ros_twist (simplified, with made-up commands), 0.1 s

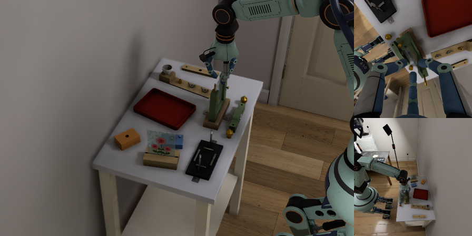R 459 -35 180, 0 0 -100, 54 -84 0, 28, tips 0 -22 147, 19 11 147, -19 11 147. Base. Camera 43 1356 1315, 28 -68 -68, -92 -39 1

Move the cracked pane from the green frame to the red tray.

twist: {linear: {x: -0.001, y: 0.000, z: -0.051}, angular: {x: 0.00, y: 0.00, z: 0.00}}
gripper: {position: 0.028}
thumb: {thumb_x: 0.000, thumb_y: 0.000, thumb_z: 0.000}
index: {index_x: 0.000, index_y: 0.000, index_z: 0.000}
middle: {middle_x: 0.000, middle_y: 0.000, middle_z: 0.000}
cmd_vel: {linear: {x: 0.000, y: 0.000}, angular: {z: 0.00}}
